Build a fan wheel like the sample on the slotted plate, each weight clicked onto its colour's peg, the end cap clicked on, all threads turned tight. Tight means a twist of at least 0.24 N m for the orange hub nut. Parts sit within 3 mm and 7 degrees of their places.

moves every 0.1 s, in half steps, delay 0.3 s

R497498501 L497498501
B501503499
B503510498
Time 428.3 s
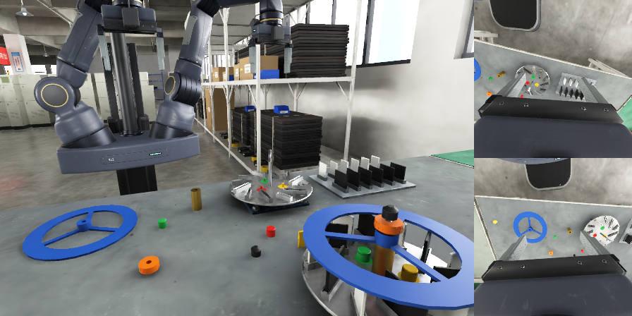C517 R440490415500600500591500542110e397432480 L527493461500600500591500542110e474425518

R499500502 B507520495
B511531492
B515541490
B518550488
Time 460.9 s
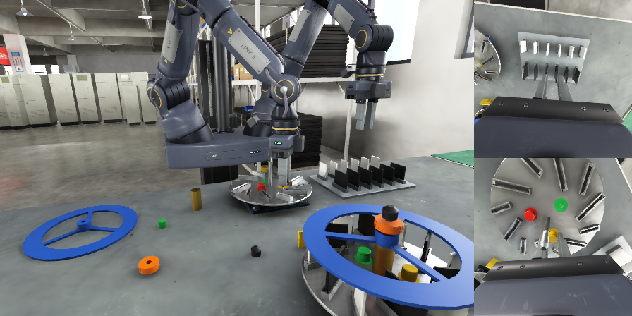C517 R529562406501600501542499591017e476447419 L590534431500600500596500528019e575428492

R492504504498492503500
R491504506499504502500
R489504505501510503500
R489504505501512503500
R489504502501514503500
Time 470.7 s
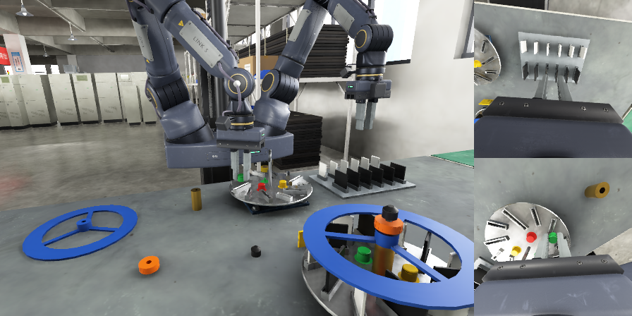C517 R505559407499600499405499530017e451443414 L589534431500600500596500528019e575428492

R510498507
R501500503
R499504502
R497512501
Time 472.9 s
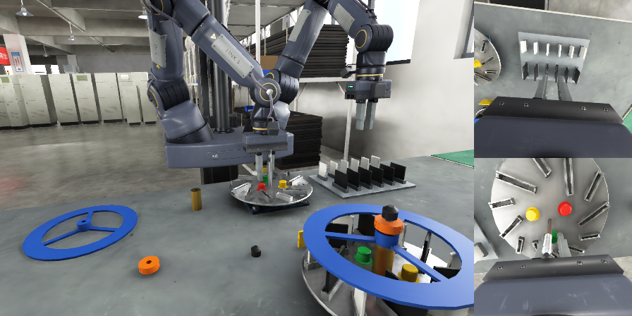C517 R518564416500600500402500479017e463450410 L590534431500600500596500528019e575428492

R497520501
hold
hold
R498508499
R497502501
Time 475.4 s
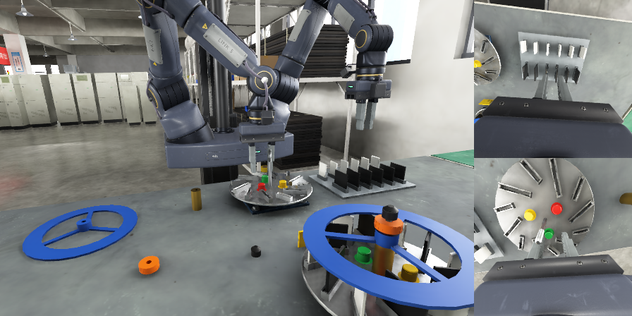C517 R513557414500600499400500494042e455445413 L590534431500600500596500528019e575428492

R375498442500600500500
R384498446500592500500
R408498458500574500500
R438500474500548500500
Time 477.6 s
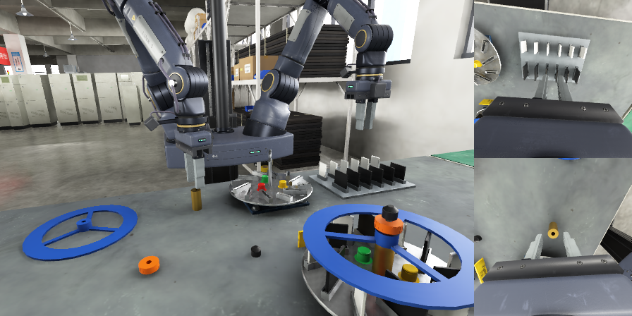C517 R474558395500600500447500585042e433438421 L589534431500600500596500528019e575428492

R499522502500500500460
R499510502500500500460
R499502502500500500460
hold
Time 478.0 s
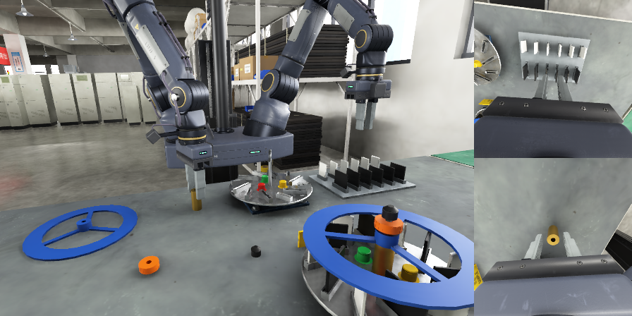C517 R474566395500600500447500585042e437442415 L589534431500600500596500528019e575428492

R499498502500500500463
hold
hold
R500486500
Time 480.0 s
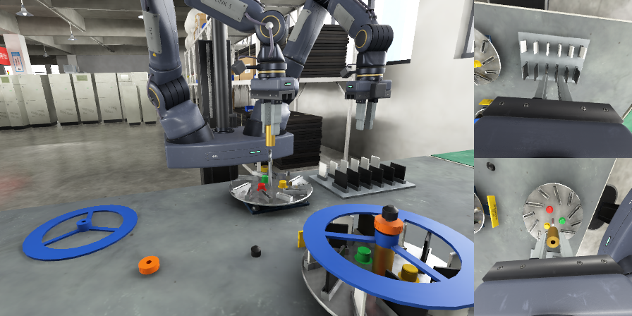C517 R521531408500600500447500585024e454435425 L590534431500600500596500528019e575428492

hold
hold
hold
hold
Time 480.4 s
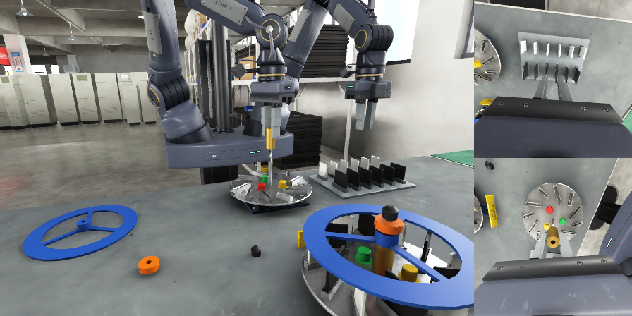C517 R521532408500600500447500585024e455435425 L590534431500600500596500528019e575428492

hold
hold
R496496502
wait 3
R497500501
R496504502
R496506502498498499500
R499508502498494499500
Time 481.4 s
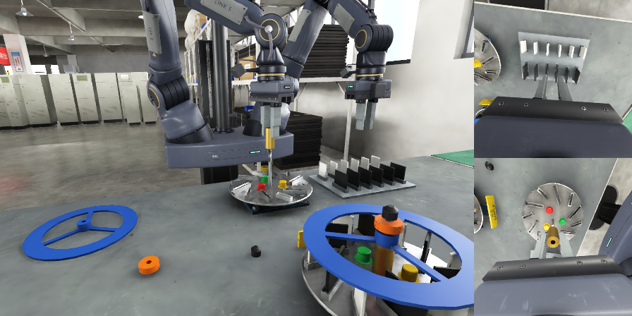C517 R521532408500600500447500585024e455435425 L590534431500600500596500528019e575428492

R499508502500488500500
R497508501500484500500
R497508501500482500500
R496508502500480500500
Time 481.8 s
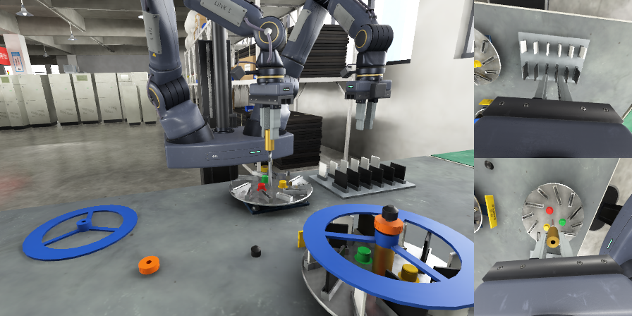C517 R521534408500600500445500584024e455435424 L590534431500600500596500528019e575428492

R496506502500484500500
hold
hold
R497498501
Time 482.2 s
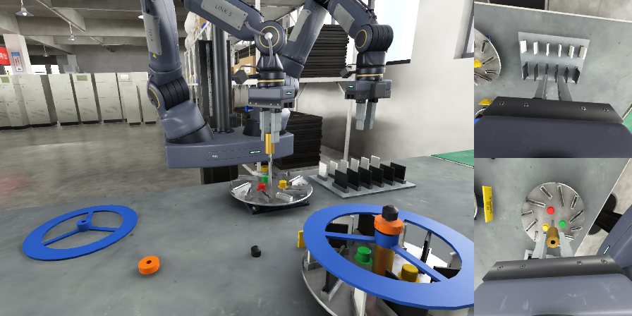C517 R521536408500600500435500576024e455436423 L590534431500600500596500528019e575428492

hold
R497504501
R497516501
R497532501
R497548501
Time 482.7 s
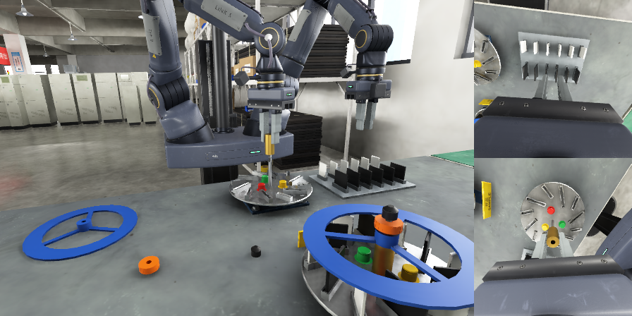C517 R521536408500600500434500575024e455437422 L590534431500600500596500528019e575428492

R497558501499500502500
R497564501
R497560501
R497550501
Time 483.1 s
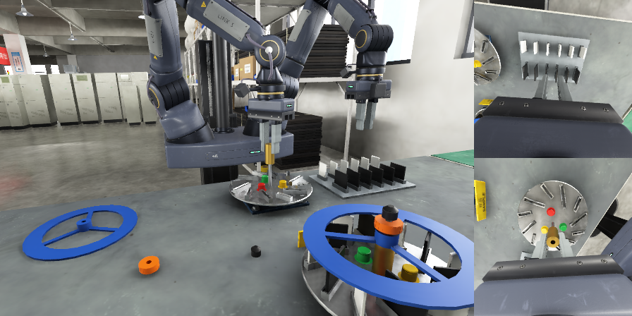C517 R521544408500600500434500575024e457439421 L590534431500600500596500528019e575428492

R497536501
R497522501
R497510501
hold
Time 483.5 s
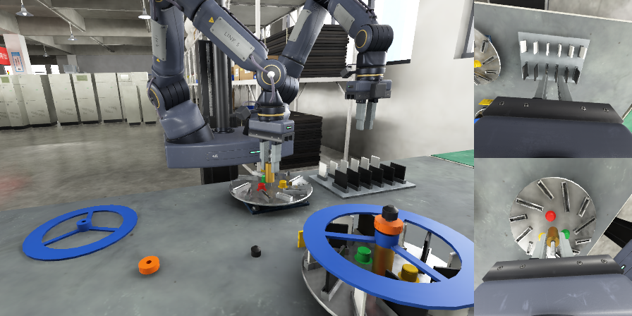C517 R521556408499600500433500575024e463443417 L590534431500600500596500528019e575428492

hold
hold
R497498501500500500510
R497498501500500500509
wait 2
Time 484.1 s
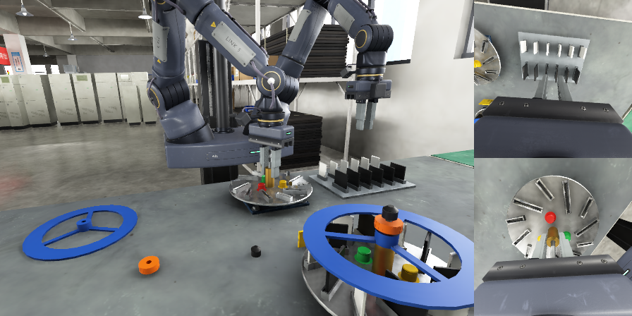C517 R521558408500600500433500575024e465445416 L590534431500600500596500528019e575428492

hold
hold
hold
hold
R498492503 L493500503
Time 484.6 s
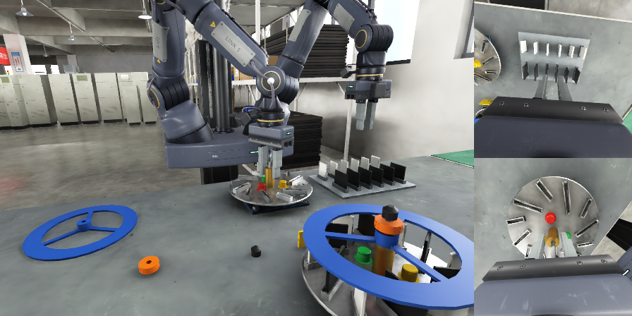C517 R521558408499600500434500575033e465445416 L590534431500600500596500528019e575428492

R498478503 L483502503
R499452502 L458510508
R497424501 L423524512
R487406498500504500514 L402538515
R469404493500510500500 L394552516
R438426481500522500500 L415560514
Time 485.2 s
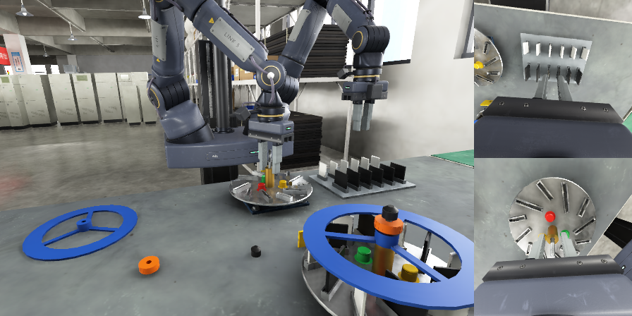C517 R521553408499600500434500575033e463443417 L586535431500600500596500528019e575428492

R401458470500536500500 L447564510
R374484461500546500500 L475558505
R360496459500552500500 L491548503
R357500457500552500500 L499532502
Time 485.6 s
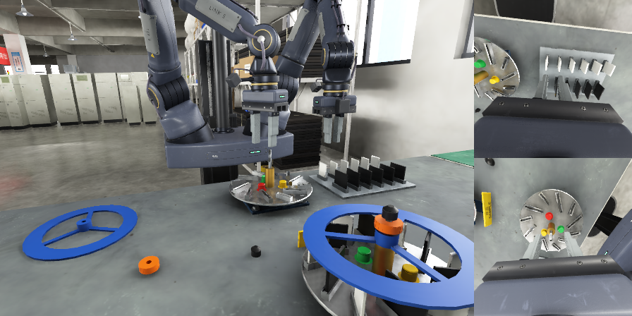C517 R515536406500600500439500579047e451435424 L567545434500600500596500528019e574428486

R356500459500554500500 L499518502
R355498456500554500500 L499506502
R362498458500552500500
R357498457499552502500
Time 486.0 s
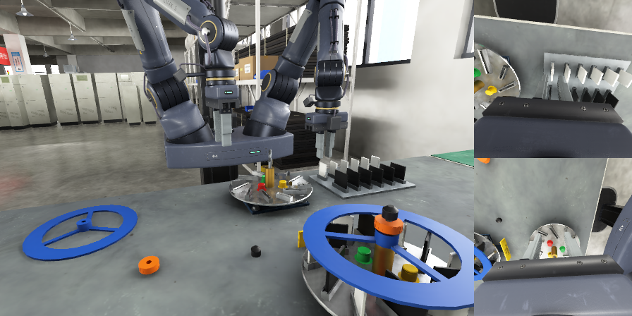C517 R488534398500600500469500595047e433430432 L564555435500600500596500528019e575431476

R360500459499552502500
R357498457500552500500
R358498455500552500500
R366498458501550503500
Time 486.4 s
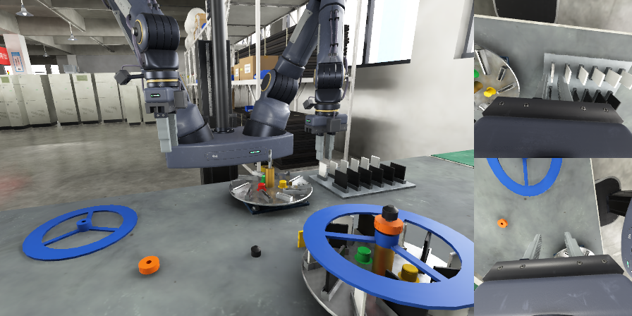C517 R459534388500600500507500600047e422429441 L564556435500600500596500528019e575432475

R375500462501548503500
R400500469499538502500
R437498483500522500500
R469498493499510502500
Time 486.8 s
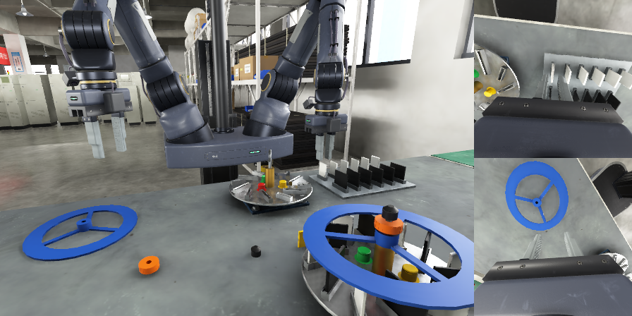C517 R431534379500600500542500591047e418429442 L564556435500600500596500528019e575432476

R491498499
L502500501
R502498501500500500500
hold
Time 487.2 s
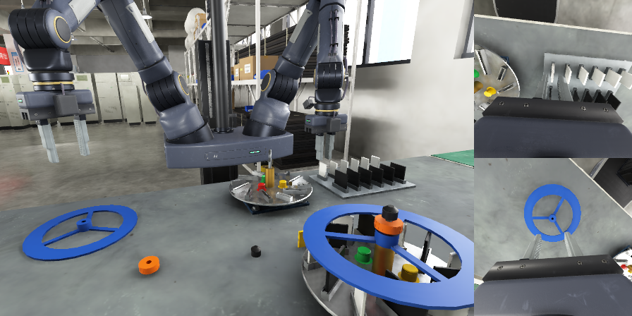C517 R415534375500600500559500581047e416431440 L564556435500600500596500528019e575432476

hold
hold
hold
R503498502 L502500501
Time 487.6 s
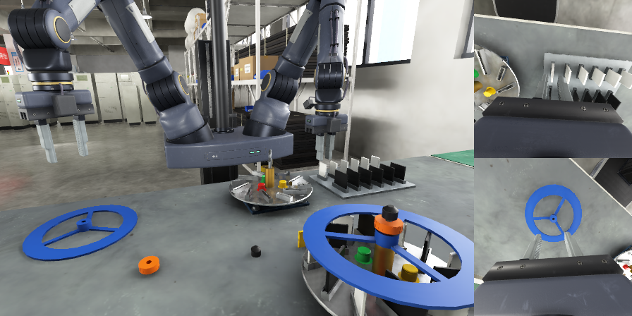C517 R415534374500600500559500581047e416431440 L564556434500600500596500528019e575432475

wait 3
L498508503500502500500
L498518503
L498528503
L499532502
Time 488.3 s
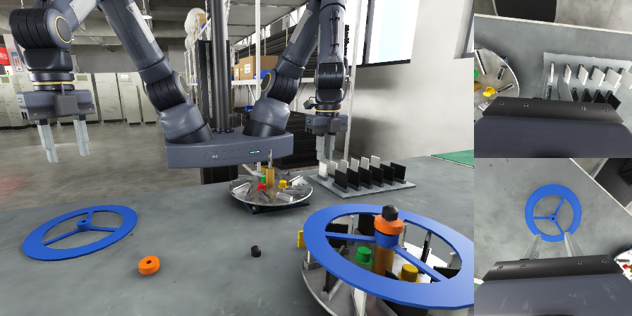C517 R416534374500600500559500581047e416431440 L564556434500600500596500528019e576432475

L501528503
L501518503498500499481
hold
L499502502
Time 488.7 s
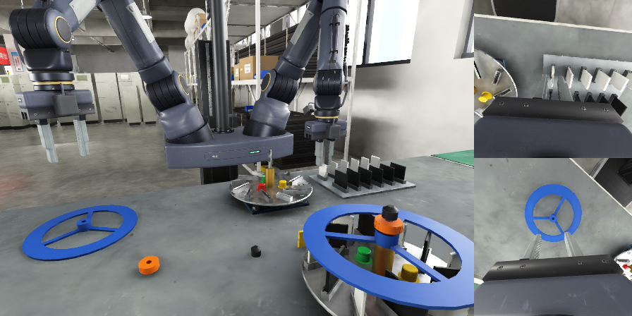C517 R416534374500600500559500581047e416431440 L564561435500600500596500527019e576434470

hold
hold
hold
L502498501
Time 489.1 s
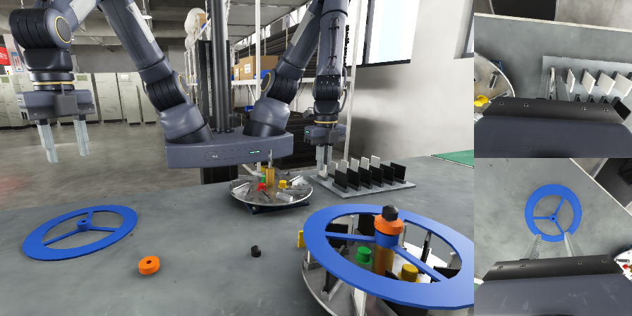C517 R416534374500600500559500581047e416431440 L564564435501600500596499527003e575435467

L502488501
L501474503
L501446503
L497420501
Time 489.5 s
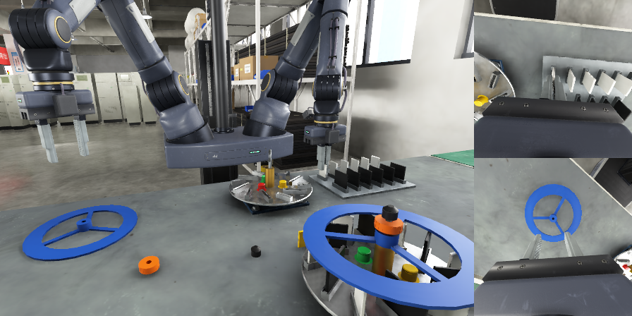C517 R416534374500600500559500581047e416431440 L564563434500600500596500527003e576435468

L484404489500504500500
L462400474502510501500
L433406453502516501500
L408412436500522500500
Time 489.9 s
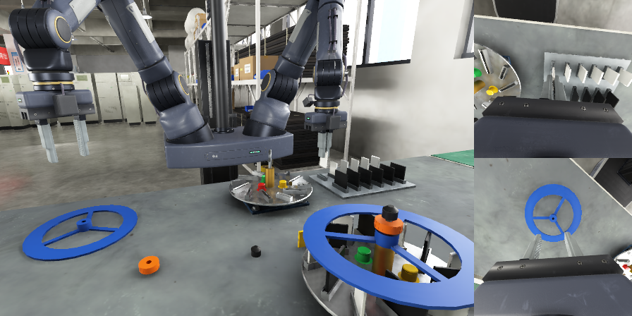C517 R416533375500600500559500581047e416431440 L563549434501600499596499527003e574429482

L393438426500526500500
L392468425500528500500
L388488420502528501500
L388496420499528502500
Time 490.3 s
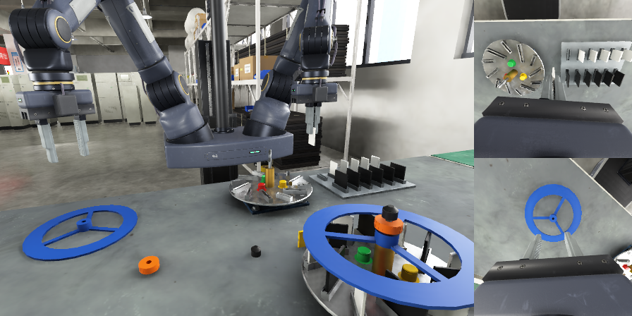C517 R416534374500600500559500581047e416431440 L549533424501600500599499515003e571427484

L388502423499526502500e459534401
L392502425499526502500
L404512431499524502500
L421526445497520501500
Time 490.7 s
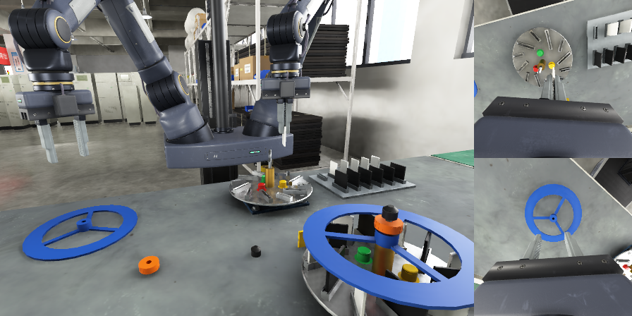C517 R416534374500600500559500581047e416431440 L526530407501600500600499496003e564431466

L449554465497512501500
L477576484
R502498504 L495586497499502502500
L502578501
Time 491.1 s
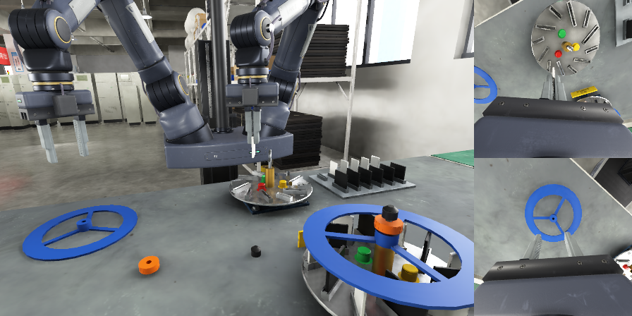C517 R416534374500600500559500581047e416431440 L507536394501600500598499480003e552440446

L503556502500500500500
L503532502
hold
hold
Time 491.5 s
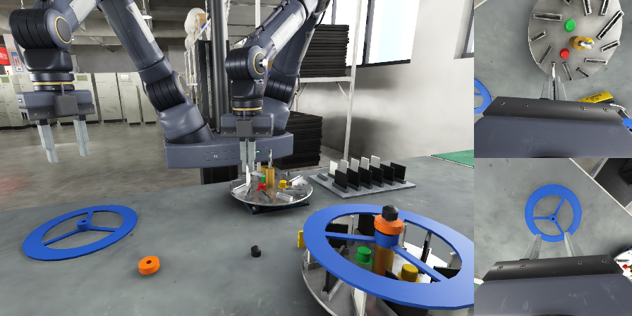C517 R416534375500600500559500581047e416431440 L506552393500600500598500479003e549447439

L501498503
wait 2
L499500504
L498504503
L498508503
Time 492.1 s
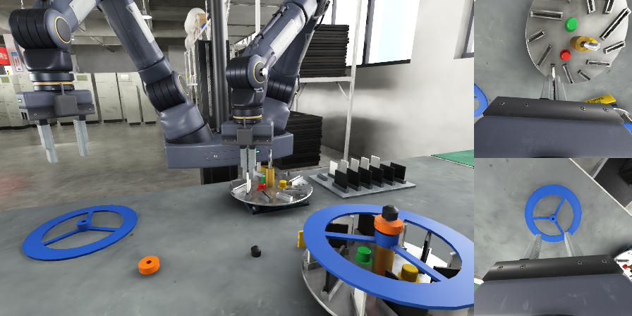C517 R416534375500600500559500581047e416431440 L506554393500600500598500479003e549447438

L501510503
L501510503
L501510503
L501510503
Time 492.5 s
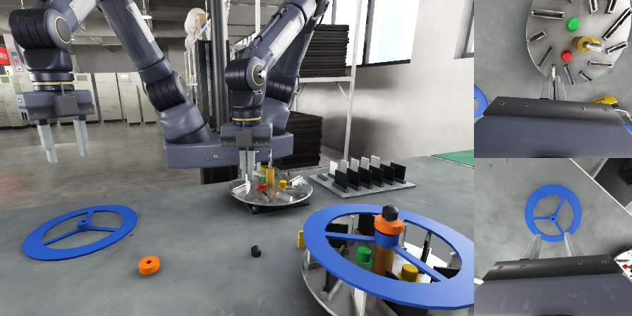C517 R416534374500600500559500581047e416431440 L505555393500600500598500479003e548448437

L501508503
hold
hold
hold
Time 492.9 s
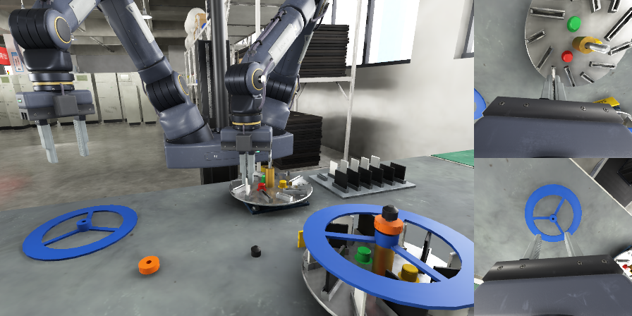C517 R416534374500600500559500581047e416431440 L505557393500600500598500479003e548449437

L502500501500500500516
hold
hold
hold
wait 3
